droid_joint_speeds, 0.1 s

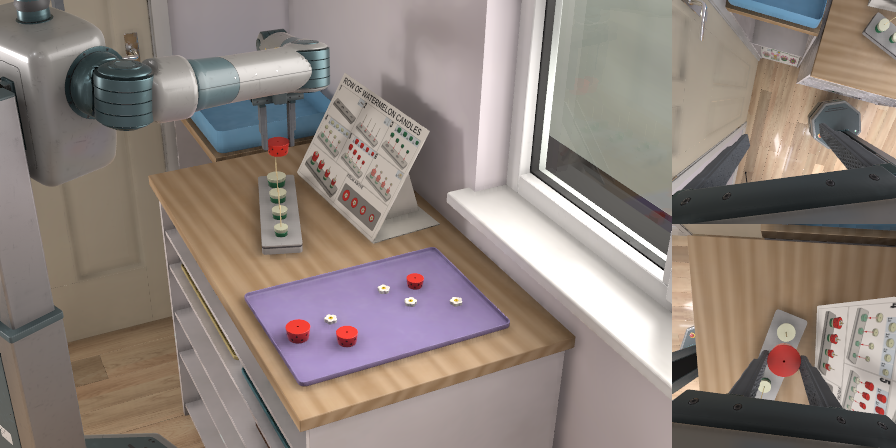R joints 83 9 -98 72 -94 78 2, 673 13 163, 0 1 -100, 88 -47 0, 57. L joints 24 100 -7 118 106 -100 26, 385 547 435, 0 0 -100, 0 -100 0, 128. Torso joints 883. Base. Camera -868 -1659 1238, 63 60 -50, 69 -73 -1

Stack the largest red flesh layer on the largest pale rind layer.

[-0.02, -0.03, -0.01, -0.05, -0.01, -0.01, -0.02, 0.60, 0.01, 0.00, -0.01, 0.00, 0.00, 0.00, -0.01, 0.00, 0.000, 0.000, 0.000, 0.00]
